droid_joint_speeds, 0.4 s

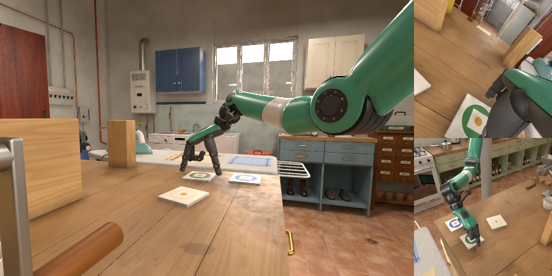R joints 4 39 61 29 -75 -50, 816 66 34, 1 1 -100, 71 71 2, 80, tips 22 -10 153, 22 125 154, 9 55 93. Camera 146 391 216, 88 -46 -10, -47 -88 1

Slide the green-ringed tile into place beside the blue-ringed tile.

[0.00, -0.01, -0.09, 0.01, 0.09, -0.05, 0.33, 0.000, 0.000, 0.000, 0.000, 0.000, 0.000, 0.000, 0.000, 0.000]
